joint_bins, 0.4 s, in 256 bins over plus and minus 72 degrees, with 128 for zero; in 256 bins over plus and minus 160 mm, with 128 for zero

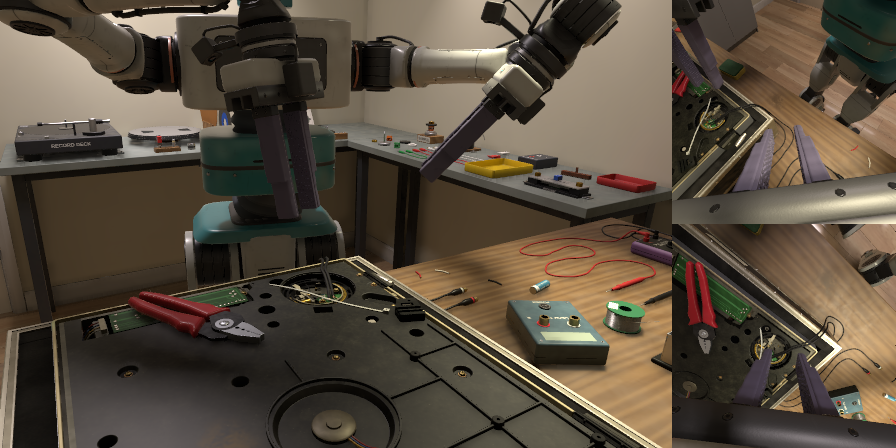R joints 108 20 -96 83 -77 80 -161, 526 -29 231, 14 15 -98, -70 71 0, 36. L joints 91 45 -78 75 -53 99 -81, 470 174 254, -31 -56 -77, -88 48 0, 30. Torso joints 337. Base. Camera 1090 -139 401, -91 26 -32, 27 96 1

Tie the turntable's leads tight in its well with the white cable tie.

128 128 128 128 128 128 128 72 128 128 128 128 128 128 128 60 128 165 127 125
